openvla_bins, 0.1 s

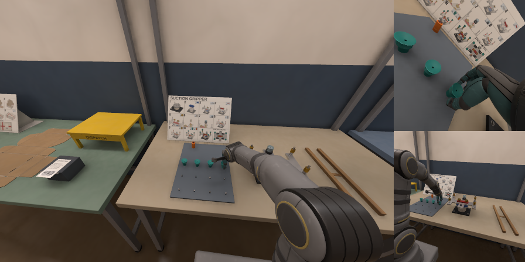R 142 172 690, -1 83 56, 9 -56 82, 24, tips 13 14 105, 13 64 105, 5 37 63. Base. Camera 562, 0 -82 -57

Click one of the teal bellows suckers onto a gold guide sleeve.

128 129 128 128 128 128 64 128 127 128 128 129 128 128 128 128 128 128 128
